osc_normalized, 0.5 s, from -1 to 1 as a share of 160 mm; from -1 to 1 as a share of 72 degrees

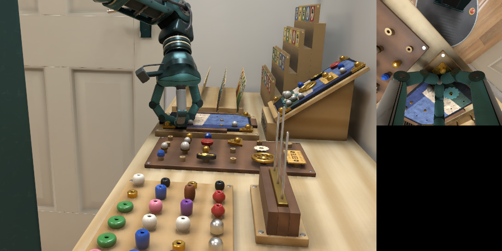R 242 -5 9, 1 0 -100, 28 96 1, 7, tips 0 -11 135, 11 6 135, -11 6 135. Base. Camera -110 -777 248, 42 86 -27, 90 -44 2

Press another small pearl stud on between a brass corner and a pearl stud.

[0.010, -0.008, 0.113, 0.004, 0.000, -0.001, 0.88, 0.000, -0.086, 0.058, 0.108, 0.064, 0.094, -0.114, 0.063, 0.099, 0.000, 0.000, 0.000]
